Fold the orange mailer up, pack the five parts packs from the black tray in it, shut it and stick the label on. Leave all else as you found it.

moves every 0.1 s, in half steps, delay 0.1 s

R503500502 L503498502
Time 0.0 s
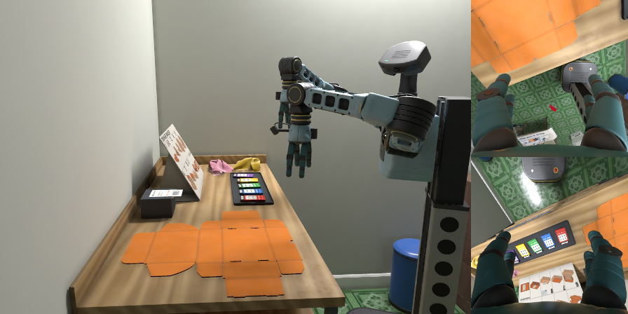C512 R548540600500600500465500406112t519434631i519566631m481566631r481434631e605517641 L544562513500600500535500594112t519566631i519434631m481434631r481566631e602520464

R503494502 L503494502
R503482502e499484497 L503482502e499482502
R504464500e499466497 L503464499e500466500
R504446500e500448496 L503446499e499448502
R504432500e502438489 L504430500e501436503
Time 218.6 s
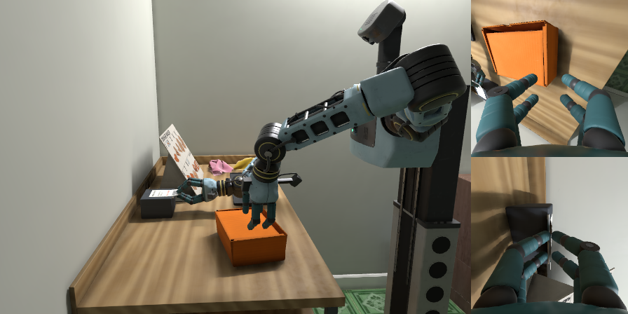C512 R446598564401509494491400499000t519495632i519510631m481510631r481490631e551555610 L508578456487590541520543412035t519526631i519474631m481474631r481526631e579496408

Ri500500499m500495500r500505500
Rm500495500
Rt500505498i500494498m500496498r500503498
Rt500508496i500488495m500492495r500507495
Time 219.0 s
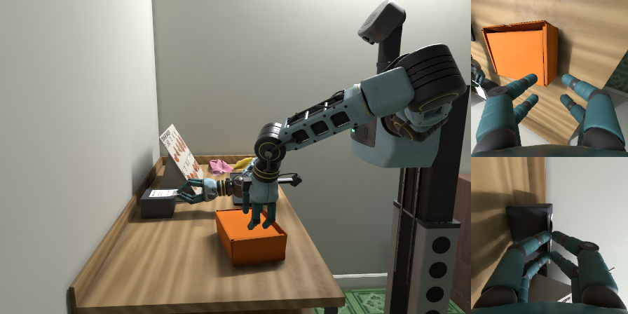C512 R446598564401509494491400499000t519495632i519510631m481508632r481493631e551555610 L508578456487590541520543412035t519526631i519474631m481474631r481526631e579496408

Rt500510495i500484494m500488493r500512493
Ri500486494
Rr500511495
hold
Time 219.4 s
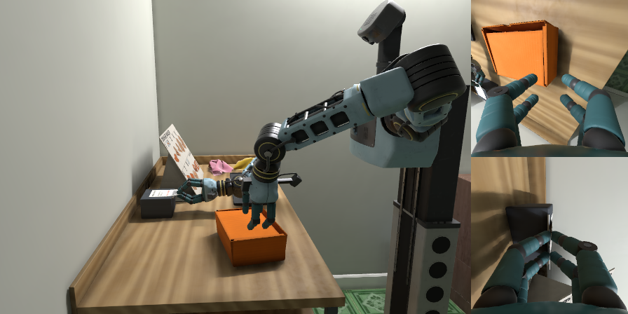C512 R445598564401509494491400499000t519496631i519508631m481507630r481494630e551554610 L508578456487590541520543412035t519526631i519474631m481474631r481526631e579496408

hold
Rr500510495
R502488502500500498500
R502476502500500496500
R504458502500502492500
R506444502499502490500e494464528
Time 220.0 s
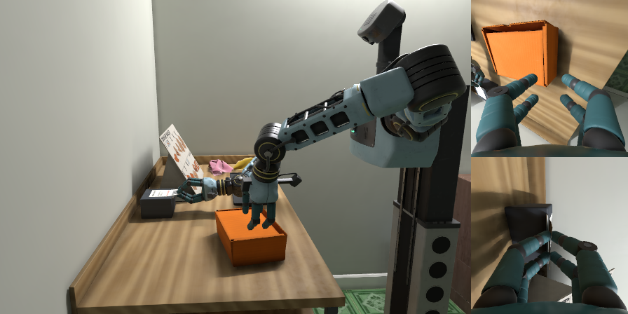C512 R445597564401510494490400499000t519496631i519508631m481507630r481494630e551554611 L507579456487590541520543412035t519526631i519474631m481474631r481526631e580496408

R510432501501500486500
R512424501501500482500
R516416503501500480500
R518412503501500480500
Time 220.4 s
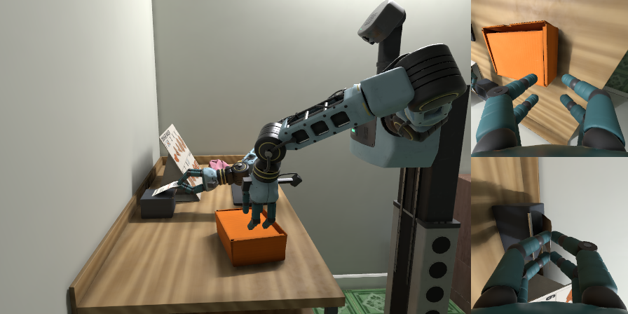C512 R446588564401516494484401499000t519496631i519508631m481506630r481495630e550548616 L508578456487590541520543412035t519526631i519474631m481474631r481526631e579496408

R516432501501500484500
hold
R506482500
hold
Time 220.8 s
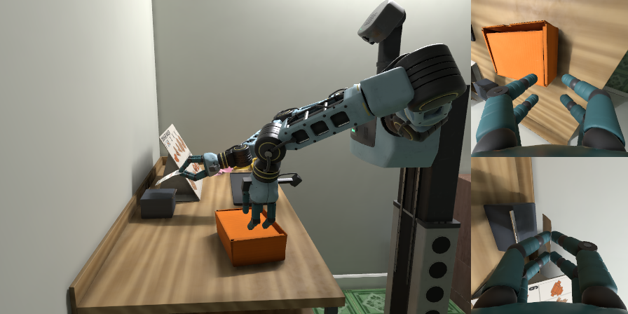C512 R449578564403525494475403498000t519496631i519508631m481506630r481495630e551541622 L508578456487590541520543412035t519526631i519474631m481474631r481526631e579496408

hold
hold
hold
L502496496498500500500
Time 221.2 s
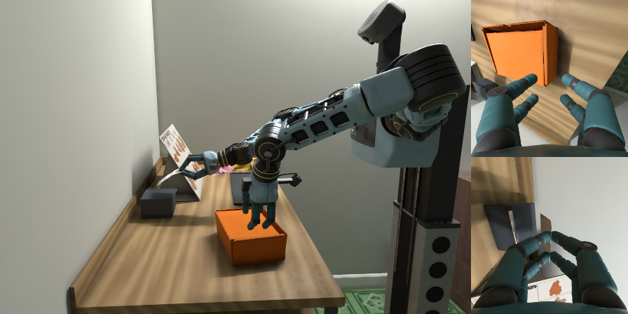C512 R449577564404526494474403498000t519496631i519508631m481506630r481495630e551540622 L508578456487590541520543412035t519526631i519474631m481474631r481526631e579496408

L503494486498496500500
L504490468496492502500
L505484450496488502500e529498488
Rr500509496 L510480431494484502500e539496486
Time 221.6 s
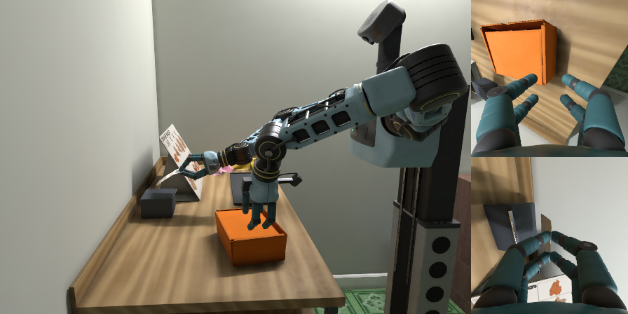C512 R449577564404526494474403498000t519496631i519508631m481506630r481495630e551540622 L507578454486591540521542412035t519526631i519474631m481474631r481526631e581496407

L513478415494480504500e549498483
L518480407494476504500e561506478
L524482404496474502500e567516476
L530488408500472502500e569526476
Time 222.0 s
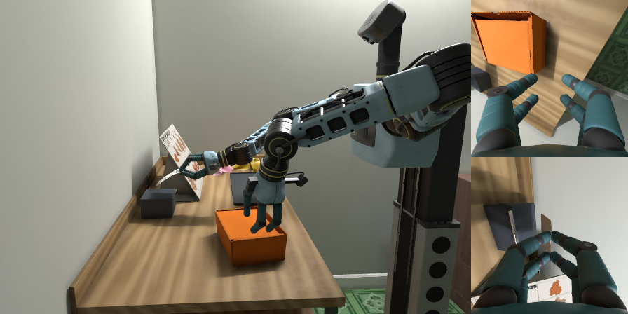C512 R449577564404526494474403498000t519496631i519508631m481506630r481494630e551540622 L509575442481591536529540413035t519526631i519474631m481474631r481526631e589496404

L535496418504474500500e569538476
L536506436508476500500e563548478
L534514460510480499500e553560481
L527522486514486497500e539572484
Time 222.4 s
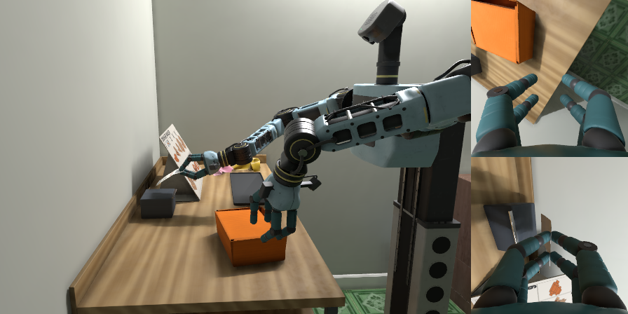C512 R449577564404526494474403498000t519496631i519508631m481506630r481494630e551540622 L513574429475590535540542419035t519526631i519474631m481474631r481526631e600502400

L519528515516492497500e521580487
Re498498498 L508532540516500497500e503590490
L498530562514508497500
L487522581510516497500
